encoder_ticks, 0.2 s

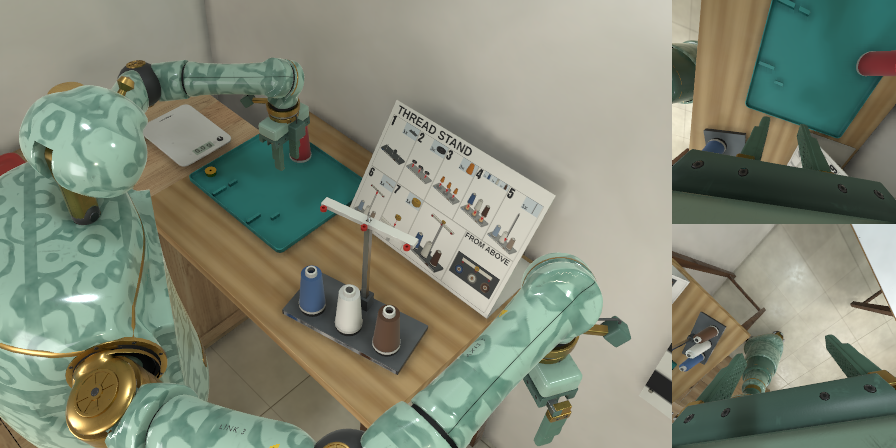R joints 116 45 -92 67 -133 139 151, 530 -355 426, -1 0 -100, 0 -100 0, 110. L joints 44 71 -38 105 118 -119 12, 411 425 192, 0 -2 -100, 82 57 -1, 39. Torso joints 410. Base. Camera 168 -726 1236, 20 65 -73, 96 -29 0
3368,2556,998,2815,531,3629,3765,110,2548,2853,1613,3242,3386,698,2180,39,410,0,0,2048

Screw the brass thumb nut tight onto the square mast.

3370,2555,998,2815,531,3630,3765,110,2417,2934,1673,3232,3340,832,2030,39,409,0,0,2048
